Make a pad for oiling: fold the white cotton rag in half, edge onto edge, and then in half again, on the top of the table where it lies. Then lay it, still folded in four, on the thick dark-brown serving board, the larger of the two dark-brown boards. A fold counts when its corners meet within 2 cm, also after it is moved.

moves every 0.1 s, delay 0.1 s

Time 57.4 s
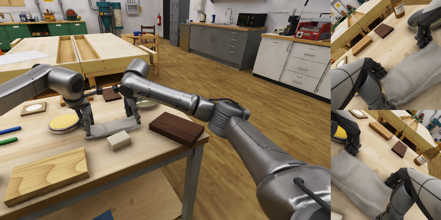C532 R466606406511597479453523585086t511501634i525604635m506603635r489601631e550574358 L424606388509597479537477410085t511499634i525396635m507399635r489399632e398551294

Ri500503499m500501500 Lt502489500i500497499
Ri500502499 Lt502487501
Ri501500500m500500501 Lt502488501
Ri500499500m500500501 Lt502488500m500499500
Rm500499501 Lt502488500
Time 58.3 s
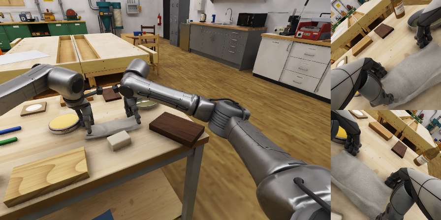C532 R466606406511597480453523585085t511501634i525602635m507602635r489601631e550574357 L424606388509597479537477410058t515472635i525396635m507400635r489399632e398551294

Lt502491499
Lt501492499
Rm500499501 Lt501492499
Lt501493499
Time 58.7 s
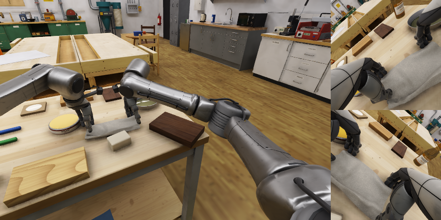C532 R466606406511597480453523585084t511501634i525601635m507602635r489601631e550574357 L424606388509597479537477410047t517461633i525396635m507400635r489399632e398551294

Rt502511501
Rt502512501m500499500
Rt502512501
Rt502512500 Lt500499499
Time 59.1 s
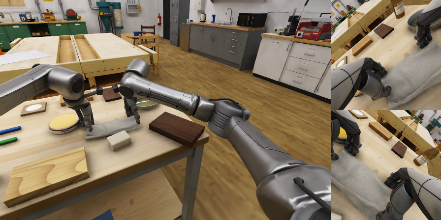C532 R466606406511597480453523585075t512511635i525601635m507602635r489601631e550574357 L424606388509597479537477410042t518456632i525396635m507400635r489399632e398551294

Rt502512500
Rt502512500
Rt502510500 Lt500499500i500498500
Rt502510500
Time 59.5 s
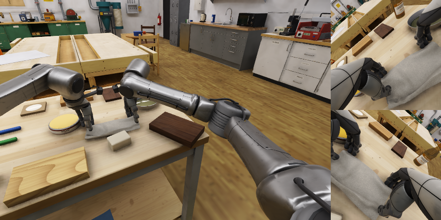C532 R466606406511597480453523585061t514524635i525601635m507602635r489601631e550574357 L424606388509597479537477410041t518455632i525396635m507400635r489399632e398551294

Rt502510500
Rt502510499
Rt502510499
Rt502508499
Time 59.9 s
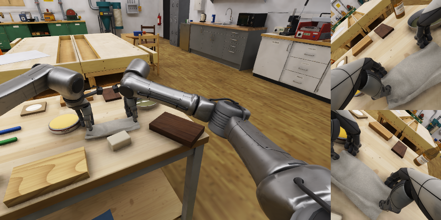C532 R466606406511597480453523585050t516535635i525601635m507602635r489601631e550574357 L424606388509597479537477410040t518454632i525396635m507399635r489399632e398551294

Rt501506499
R500501499 L500501498
R500499498500500500500t500501500 L500499498
R501497497501500501500 L500497497501500501500
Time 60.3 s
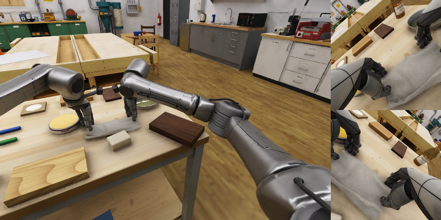C532 R466606406511597480453523585042t517544633i525601635m507601635r489601631e550574357 L424606388509597479537477410041t518454632i525396635m507399635r489399632e398550293

R502497495503500502500 L501497495504500502500
R502498493505500502500t500499500 L503498493505500502500
R503502493505500502500 L503502492504500501500
R502505495505500503500 L501506494505500502500
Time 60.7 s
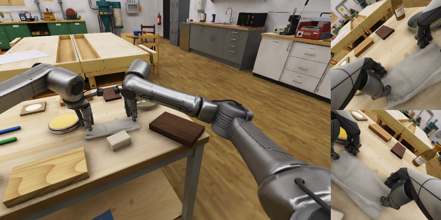C532 R466606404509598485452517586042t517543634i525601635m507601635r489601631e555576356 L425606386507598484538482409041t518454632i525394635m507399635r489399632e394550291

R501507496507500504500 L501507496509500504500
R501506496509500505500 L501507496511500505500
R501506496508500505500t500501499m500501500 L500506496510500504500
R501505497505500503500 L501505497507500502500
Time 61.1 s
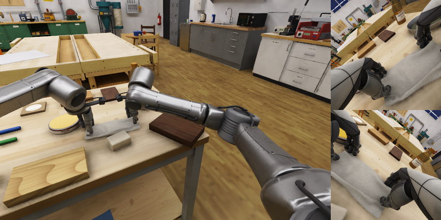C532 R467608403503600495452506587042t517543633i525601635m506600635r489601631e559580355 L425608385501600495539495408041t518454632i525394635m507400635r489399632e390550288

R500503499502500501500
Rt500502499
hold
hold
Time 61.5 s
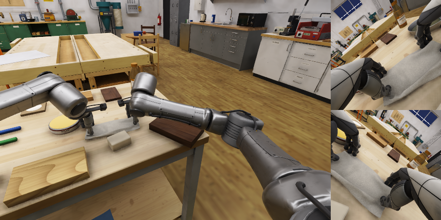C532 R467609403500600500452500588040t518545632i525601635m506600635r489601631e561583355 L425609385499600502539502408041t518454632i525394635m507399635r489399632e388550287

hold
R500498499 L499498499
R500495498500500500500t500501500 L500495499
R501494496501500501500 L501493496
R502494494502500501500 L503493493
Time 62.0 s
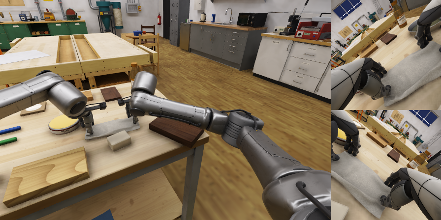C532 R467607402500600501452499588039t518546632i525601635m506601635r489601631e562582354 L426607384500600502539502408041t518454632i525394635m507399635r489399632e388549286

R503499494502500501500 L502498494
R501504496 L501504496
R500506499 L500507498
R499505499 L500505499
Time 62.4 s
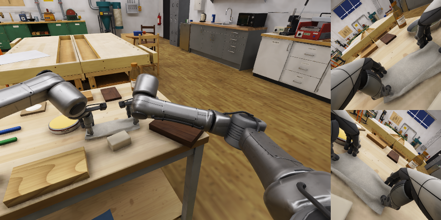C532 R468608401499600502452497588039t518546632i525601635m506601635r489601631e563583354 L426608383500600501539502408041t518454632i525394635m507399635r489399632e387549286

L499502499
R500502499
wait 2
R500502499t499495501
hold
Rt498491502
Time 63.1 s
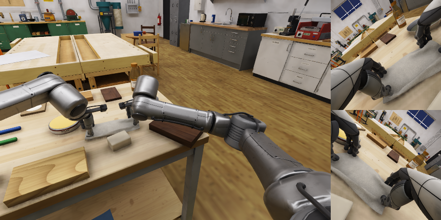C532 R468609402498600503452497588040t518545632i525601635m506601635r489601631e563584354 L426609384499600502538502408041t518454632i525394635m507399635r489399632e387550286

Rt498490502
hold
Rt498490502
Rt498490502
Rt498489502
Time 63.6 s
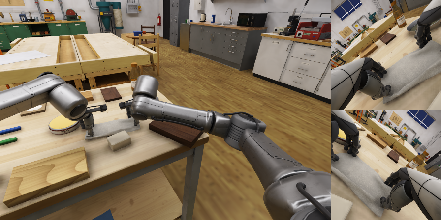C532 R467609402498600503452497588045t517540632i525601635m506600635r489601631e563584354 L426609384499600502538502408041t518454632i525394635m507399635r489399632e387550286

Rt498489502
Rt498489502
Rt498489502
Rt498489502
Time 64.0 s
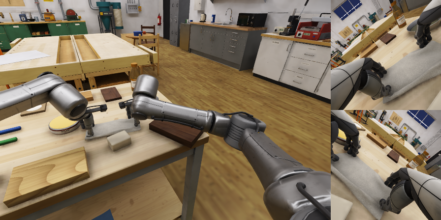C532 R467609402498600502452497588050t516535633i525601635m506601635r489601631e563584354 L426609384499600502538502408041t518454632i525394635m507399635r489399632e387550286

Rt498489501
Rt498489501
Rt498489501
Rt498488501
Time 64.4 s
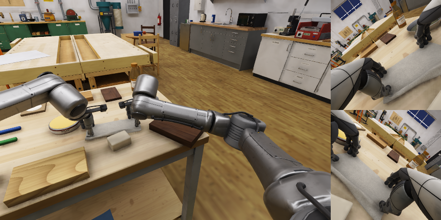C532 R467609402498600502452497588054t515531633i525601635m506601635r489601631e563584354 L426609384499600502538502408041t518454632i525394635m507399635r489399632e387550286

Rt498487501
Rt498487501
Rt497485501
Rt497484501
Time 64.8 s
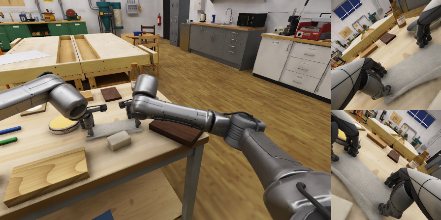C532 R467609402499600502452497588061t514524633i525601635m506601635r489601631e563584354 L426609384499600502538502408041t518454632i525394635m507399635r489399632e387550286

hold
hold
hold
R501500499 L500498499
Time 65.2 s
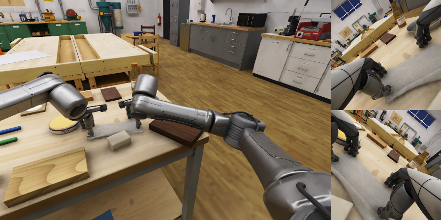C532 R467608402499600502452498588068t513517634i525601635m506601635r489601631e563584354 L426609384499600502538502408041t518454632i525394635m507399635r489399632e387550286

R501496499 L500494498
R501492499 L499491499
R500490498 L500489498
R500492498 L500492498
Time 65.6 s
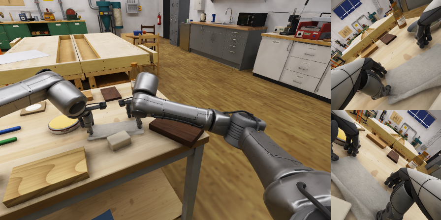C532 R468606401499600502452498588076t512509634i525601635m506601635r489601631e563582354 L426606383500600502539502408041t518454632i525394635m507399635r489399632e387548286

hold
hold
hold
hold
